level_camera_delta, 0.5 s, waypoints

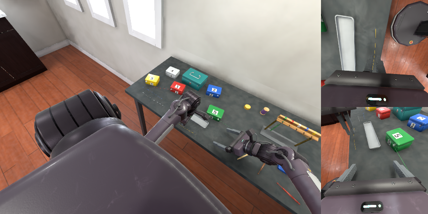R 329 677 304, -52 58 63, 77 0 64, 110. L 133 669 380, 0 100 0, -62 0 -79, 10. Camera 1573, 0 80 60, 100 0 0

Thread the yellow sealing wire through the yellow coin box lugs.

R501500499 L498533501500498500500
